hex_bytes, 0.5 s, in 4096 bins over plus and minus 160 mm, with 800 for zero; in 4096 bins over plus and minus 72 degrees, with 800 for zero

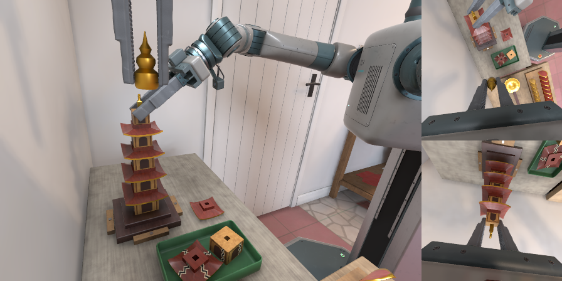R -152 114 453, -69 64 -35, 45 0 -89, 33. L -75 19 259, 0 100 -1, 97 0 23, 26. Base. Camera 396, 2 35 93, 100 -6 0

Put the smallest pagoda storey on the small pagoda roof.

8068027F47FE8037FF8BA800800800800800800FF1800800800
